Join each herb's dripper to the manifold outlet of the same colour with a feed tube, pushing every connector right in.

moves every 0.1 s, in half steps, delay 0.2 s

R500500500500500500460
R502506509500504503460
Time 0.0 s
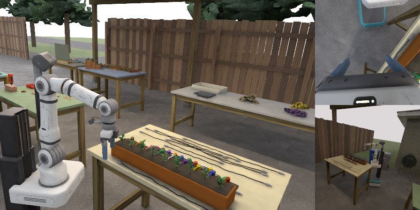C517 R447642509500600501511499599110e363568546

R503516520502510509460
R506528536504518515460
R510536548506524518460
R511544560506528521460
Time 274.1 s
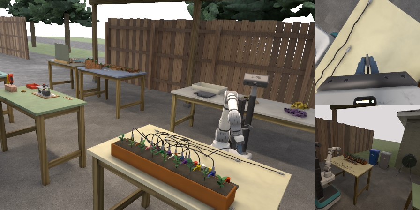C517 R637671587528596501504500400014e643605677

R397462505496472531500
R395462506494472531500
R397462505492472529500
R397460505489472529500
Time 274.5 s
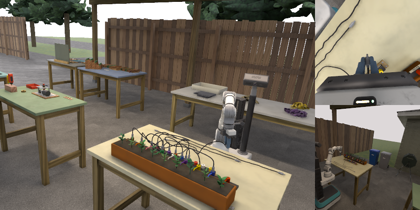C517 R619664588510599502521500402014e640605676

R397460505489472529500
R398462504488472530500
R404472502487472528500
R415486496485474527500
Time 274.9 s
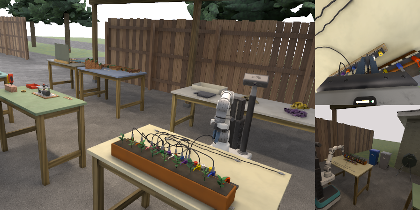C517 R595655589489599494541500409014e637605679

R428506493484474525500
R440528489483472526500
R456554483481472525500
R471572479480472523500
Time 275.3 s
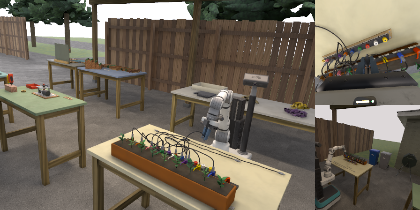C517 R579654588473594481558500418014e636603683

R481584476480474520500
R488582479482476519500
R491572482484480515500
R493562485486482511500
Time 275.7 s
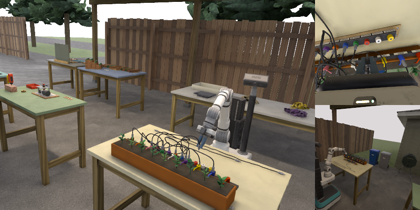C517 R573668584465586463572500431014e637602687

R493550488488486507500
R495538491491490507500
R498520494
hold
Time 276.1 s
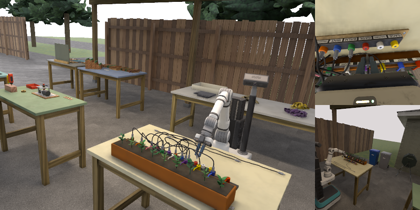C517 R571680582463579451580500439014e636602687

hold
R498504504
R495508507
R495512507
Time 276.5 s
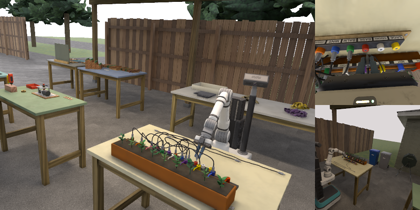C517 R571682581462578450580500440014e636602687

R498510504
R501512502
R500512500
R500516500
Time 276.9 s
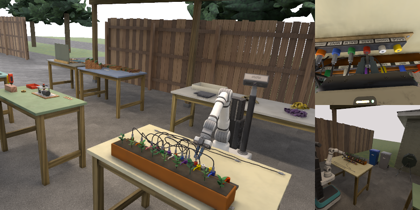C517 R571684582462578450580500440014e635602687

R500516500
R500524500
R499528498503500498500
R499526498
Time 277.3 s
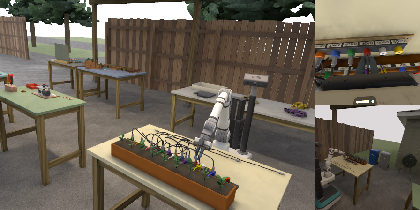C517 R571686582462578449580500440014e635602686

R498530497505498496500
hold
hold
R500514497503502498500
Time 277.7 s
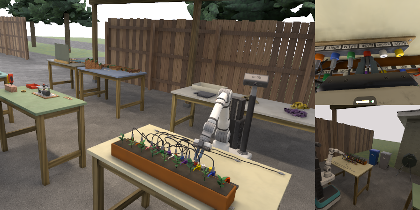C517 R571688582463578449581500441014e634603685

R500506500502502499500
R500500500
R500498500
R500496500500500500500
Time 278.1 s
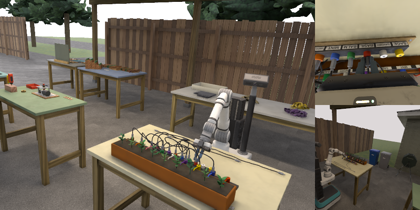C517 R571688582462578449580500440014e634603685

hold
hold
R500496500500500500511
hold
hold
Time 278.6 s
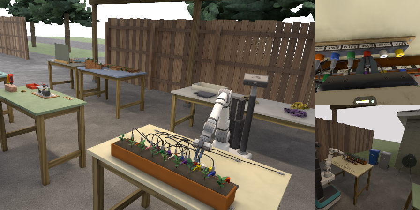C517 R571688582463578450580500440014e634603685

hold
R500502500
hold
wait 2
R505484506505494496500
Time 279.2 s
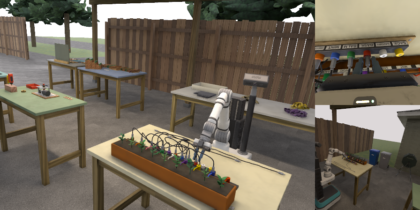C517 R571688582463578450580500440025e634603685

R511464514509490493500
R517440522515484490500
R523430525521480488500
R525420529524476486500
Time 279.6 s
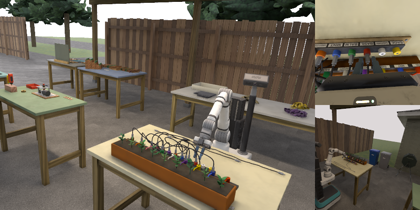C517 R572683584467581451583500444025e635602687

R526416533526474485500
R523416538527474486500
R519424544530474489500
R511438553531474491500
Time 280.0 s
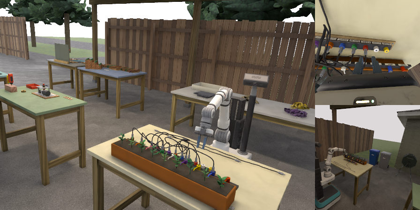C517 R577667590483591462591500459025e636601690

R500454561531474491500
R487472574531474491500
R479488583532474492500
R472504594533476494500
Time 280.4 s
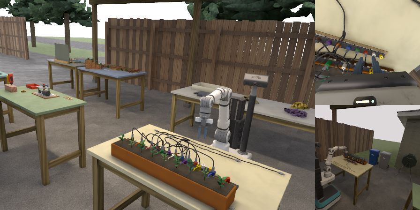C517 R579656601495598479597500476025e635601690

R467512597533476497500
R462518601533474500500
R462518601533474500500
R462520601534474501500
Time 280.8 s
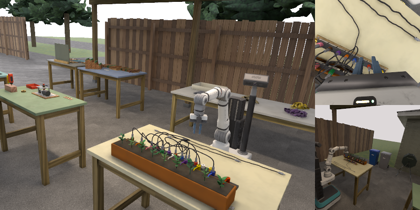C517 R573656619501600500600499494025e632602691

R461524599534474504500
R462526597532474505500
R462528597532474505500
R460530595532474508500
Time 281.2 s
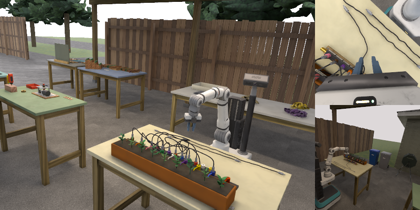C517 R567659636499598519599499510025e631601693

R459532593531474511500
R459532593531474511500
R459534591531474511500
R460538585530474512500
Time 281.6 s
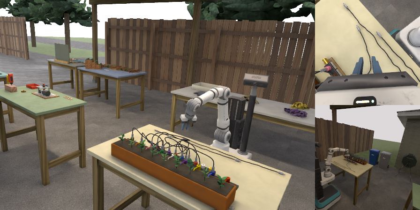C517 R558666658488591540595500530025e633600697

R461542579530474515500
R462552565528474516500
R467558552525474516500
R472562535522476515500
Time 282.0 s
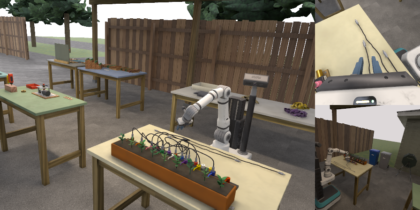C517 R550674675473580554589499546025e634599700

R476558524518480514500
R482550516514484512500
R487538513510488510500
R493522508
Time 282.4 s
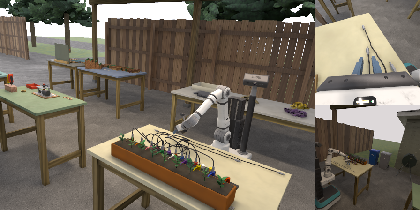C517 R545686682457568559581499559025e633600699

hold
hold
hold
R488508514
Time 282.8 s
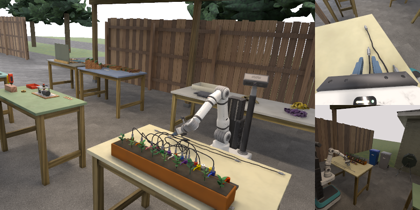C517 R544690683452564560578500562025e631600698

R478518530
R472528545
R469532548
R472532545
R479532535499500498500
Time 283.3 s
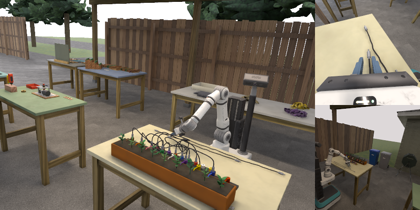C517 R540693688453565560578500562025e629601698

R489528519
R495526507
R500516500
R502506499
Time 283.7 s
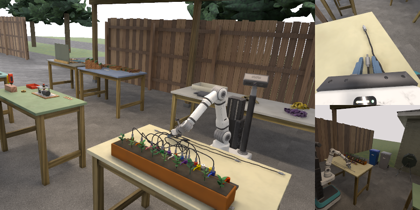C517 R536699695453565559578500562025e625602698

hold
hold
R500500500500500500475
hold
hold
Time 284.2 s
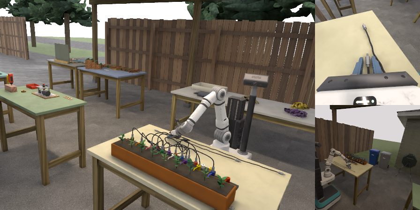C517 R536701695453565560578500562025e624602697

R500498500
hold
hold
hold
